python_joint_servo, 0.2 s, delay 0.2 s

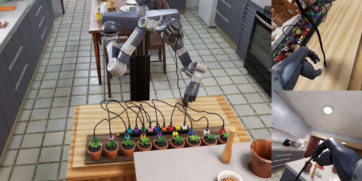R joints -7 84 -40 100 18 -72 52, 479 162 535, 56 64 -53, 54 19 82, 0, tips 15 39 125, 23 50 125, 6 55 126, -10 43 58, -22 41 53. L joints 72 32 -61 109 53 -91 -26, 433 253 63, -5 -2 -100, -81 59 3, 25, tips 15 -27 125, 24 -67 126, 6 -67 126, -10 -40 66, -22 -39 60. Torso joints 625. Base. Camera 1816 -194 1125, -82 7 -56, 9 100 -2
right.servo_j([-0.131, 1.460, -0.692, 1.738, 0.315, -1.250, 0.900])
right.gripper.move(0.000)
right.move_thumb(0.015, 0.039, 0.125)
right.move_index(0.023, 0.050, 0.125)
right.move_middle(0.006, 0.055, 0.126)
right.move_ring(-0.010, 0.043, 0.058)
right.move_little(-0.022, 0.041, 0.053)
left.servo_j([1.255, 0.554, -1.062, 1.894, 0.916, -1.589, -0.461])
left.gripper.move(0.025)
left.move_thumb(0.015, -0.027, 0.125)
left.move_index(0.024, -0.067, 0.126)
left.move_middle(0.006, -0.067, 0.126)
left.move_ring(-0.010, -0.040, 0.066)
left.move_little(-0.022, -0.039, 0.060)
torso.move(0.625)
base.move(0.000, 0.000, 0.000)

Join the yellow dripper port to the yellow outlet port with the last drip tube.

right.servo_j([-0.131, 1.460, -0.692, 1.739, 0.315, -1.251, 0.900])
right.move_thumb(0.016, 0.047, 0.122)
right.move_index(0.022, 0.048, 0.124)
right.move_middle(0.006, 0.049, 0.124)
right.move_little(-0.021, 0.041, 0.054)
left.servo_j([1.237, 0.567, -1.092, 1.893, 0.997, -1.638, -0.601])
left.gripper.move(0.023)
left.move_thumb(0.015, -0.028, 0.125)
left.move_index(0.023, -0.066, 0.126)
left.move_little(-0.021, -0.039, 0.060)
